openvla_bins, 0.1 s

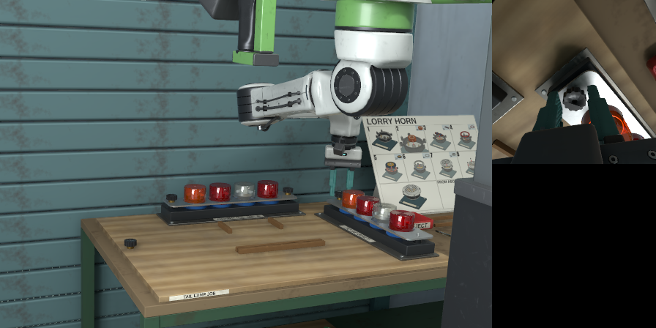R 256 75 1870, -4 98 20, 99 6 -8, 33. Base. Camera 511, 5 -98 -20

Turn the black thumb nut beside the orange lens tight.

128 128 128 130 87 120 90 128 128 128
